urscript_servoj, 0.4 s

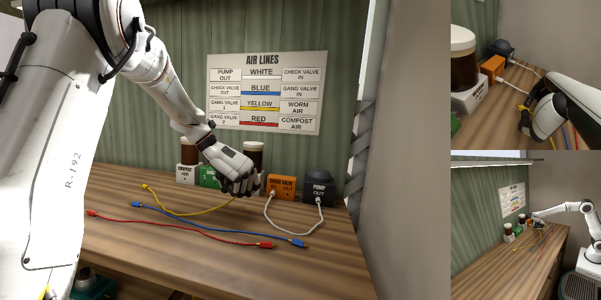R joints -12 23 91 -67 83 105, 690 -21 43, 27 -3 -96, -9 -100 1, 0, tips 24 51 155, 26 78 157, 9 64 90, -14 61 80, -32 59 72. Torso joints 376. Base. Camera 1 -210 329, 93 32 -19, 34 -94 4
servoj([-0.2152, 0.3941, 1.5927, -1.1725, 1.4564, 1.8354])
rq_move(255)
set_thumb([0.024, 0.051, 0.155])
set_index([0.026, 0.078, 0.157])
set_middle([0.009, 0.064, 0.090])
set_ring([-0.014, 0.061, 0.080])
set_little([-0.032, 0.059, 0.072])
set_torso([0.376])
set_base([0.000, 0.000, 0.0000])

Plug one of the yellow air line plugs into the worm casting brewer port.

servoj([-0.2056, 0.3908, 1.6032, -1.1561, 1.3729, 1.8129])
set_thumb([0.029, 0.073, 0.143])
set_index([0.030, 0.058, 0.145])
set_middle([0.009, 0.065, 0.089])
set_little([-0.031, 0.059, 0.072])
set_base([0.000, 0.000, -0.0001])
